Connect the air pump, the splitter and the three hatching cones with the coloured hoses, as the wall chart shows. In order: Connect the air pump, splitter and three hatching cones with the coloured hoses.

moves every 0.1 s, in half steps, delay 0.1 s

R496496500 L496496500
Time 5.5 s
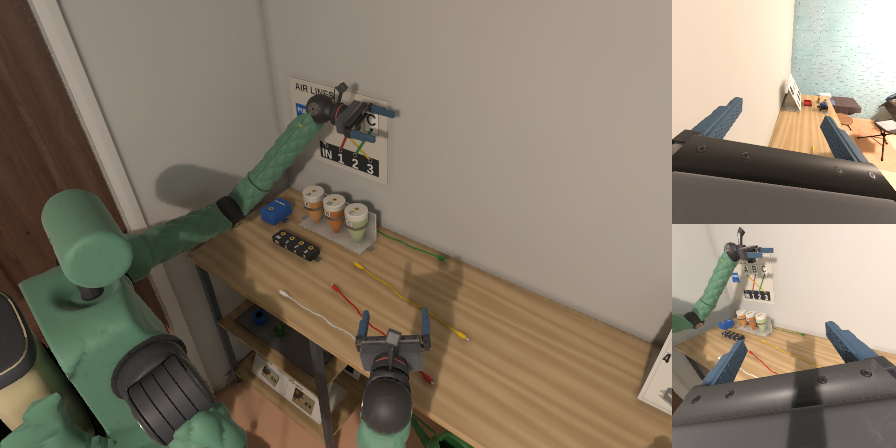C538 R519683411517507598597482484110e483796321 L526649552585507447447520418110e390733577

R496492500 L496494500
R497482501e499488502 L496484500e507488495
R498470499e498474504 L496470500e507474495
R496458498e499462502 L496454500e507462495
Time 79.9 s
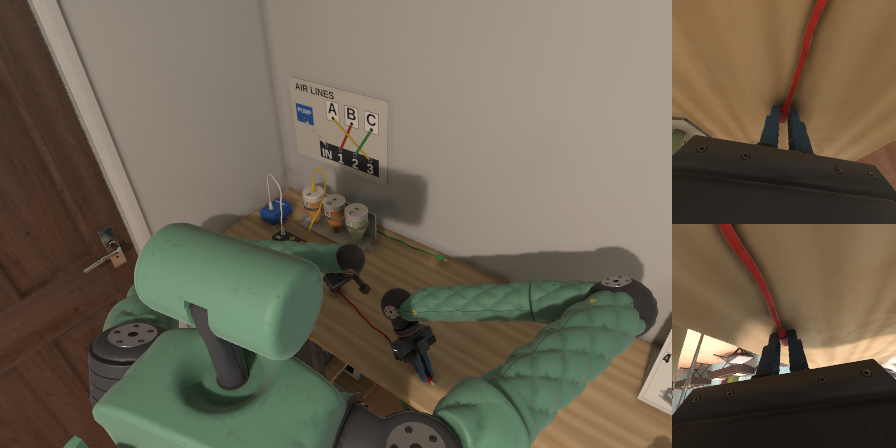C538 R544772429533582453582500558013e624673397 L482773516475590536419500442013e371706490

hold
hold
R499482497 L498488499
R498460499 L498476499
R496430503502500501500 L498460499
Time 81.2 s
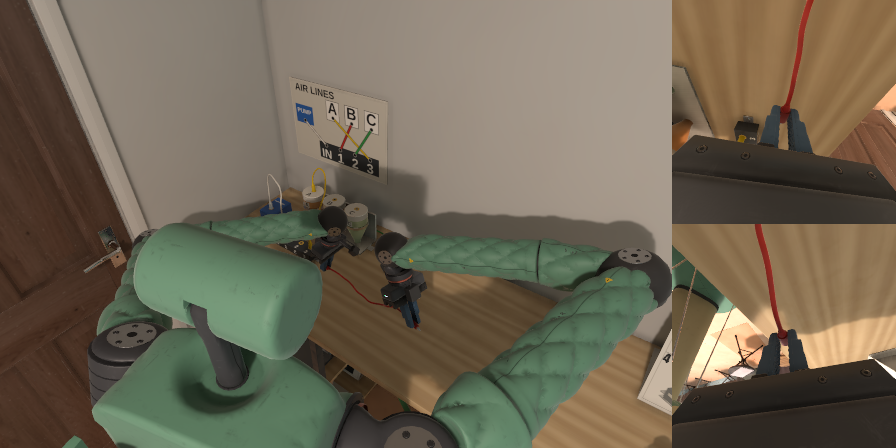C538 R535737450522593471580500560013e624655397 L474754523485598514435500424012e359700488

R462458593529494522500 L464476530482460470500
R461464590529494522500e489510517 L467478532484460467500
R459468594530494525500e489514517 L466482534486460466500
R459474594530494525500e484522521 L469484533489462465500
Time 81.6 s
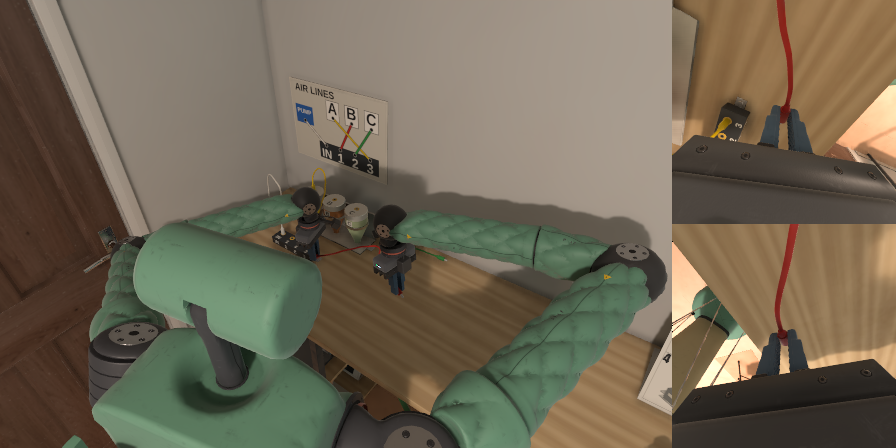C538 R526728471507599492577500564012e622654400 L466749530506600498460500408012e346701482

R459480594528494524500e483526523 L470488536491462466500
R457482595528494524500 L470490539495460463500
R457484595530494525500 L473490538497460462500
R457488590529496527500 L476490537499460463500
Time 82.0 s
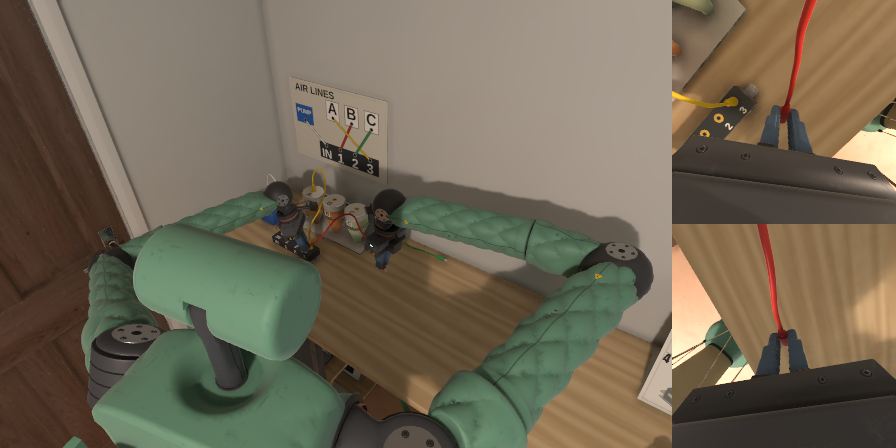C538 R517723492489599512574500567013e619657404 L459747538533594497489500401012e333704475

R459492591529496527500 L477494540502460462500
R457496590527494526500 L479496539505460464500
R455498589527494526500 L479498539508460464500
R457500590529494527500e469558529 L481500540510460464500
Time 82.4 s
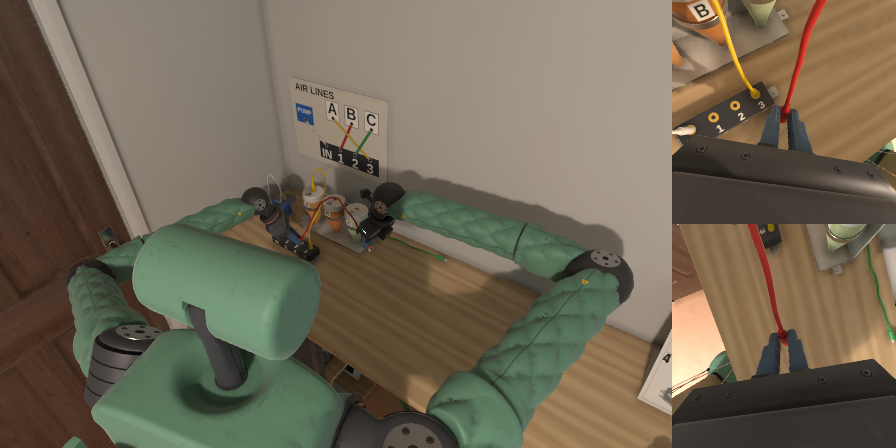C538 R507721512471591529571500570013e615666408 L454746547556582510518500402012e322706466

R458502588528494528500 L482500543514458465500
R462504584526496527500 L484502543518460466500
R468508578524496527500 L481506544519460469500
R471508580524494527500 L477504551519458472500
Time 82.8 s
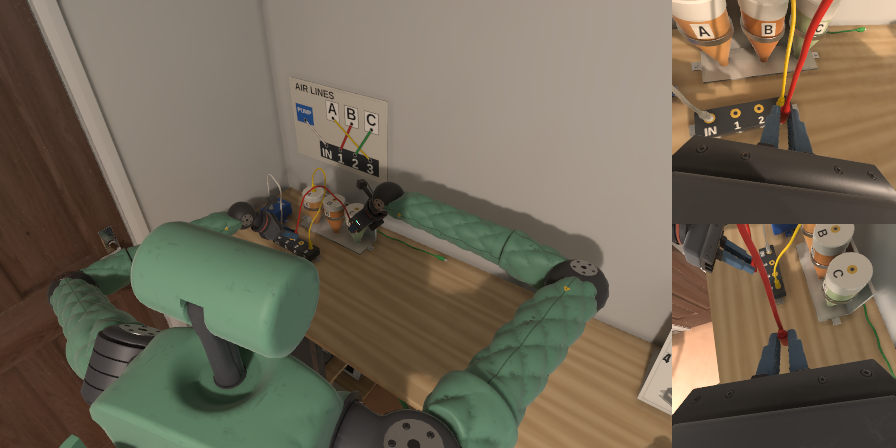C538 R498721531453577544568500573013e610677413 L450747557568564536546500411012e314708457

R477510578524494524500 L475506552520458475500
R479514582517496518500 L474510558517462482500
R481516578511498513500 L475514559513468489500
R486520561506498506500 L483516550507478495500
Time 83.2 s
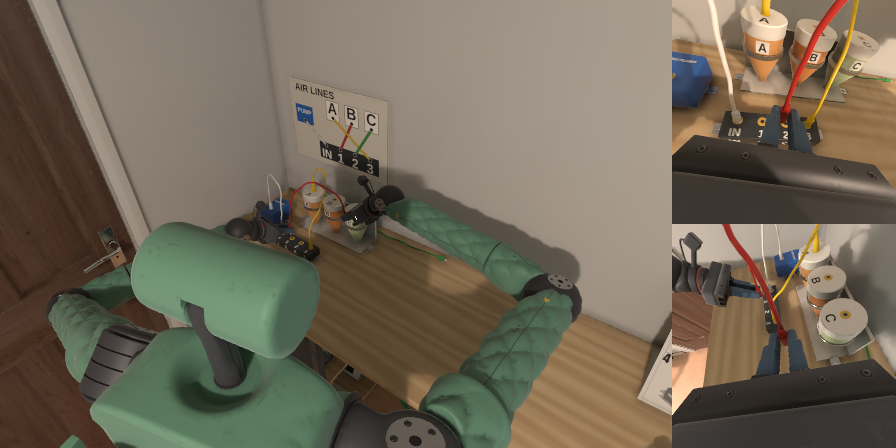C538 R493723549439561551565500576013e601691418 L444749569564546562570500429012e314718451

R490522540 L489518537503488499500
R494514520 L496510520
R498506504 L500504504
R500502496 L500500496
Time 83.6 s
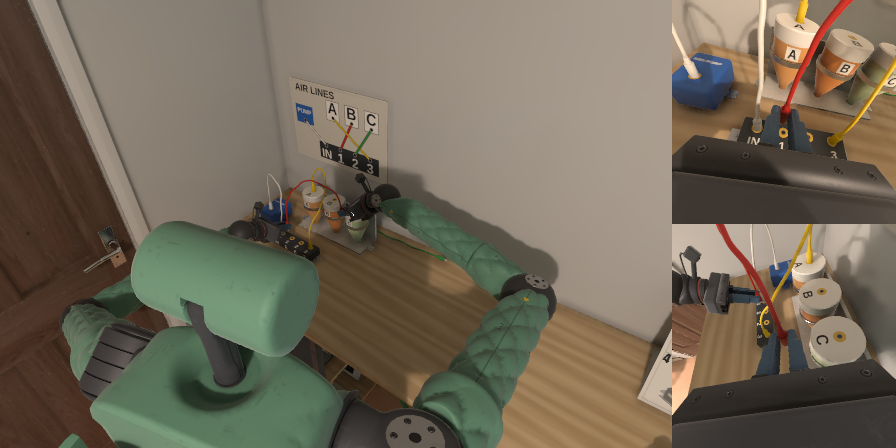C538 R490728559437558552564500577013e593695423 L441753578558542569577500436012e318726450

hold
L501498498
hold
hold
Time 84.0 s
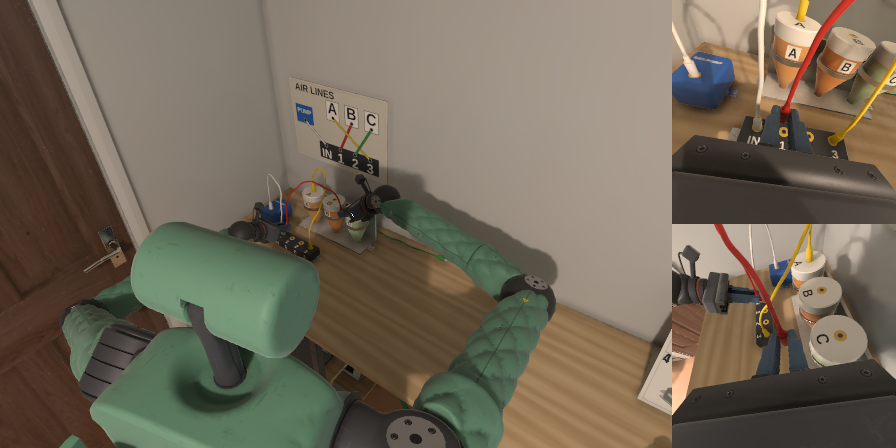C538 R490728559437558552564500577013e593696423 L441753578558543570577500436012e319727450

hold
hold
hold
R503494495 L503496495
R503494495 L503496495
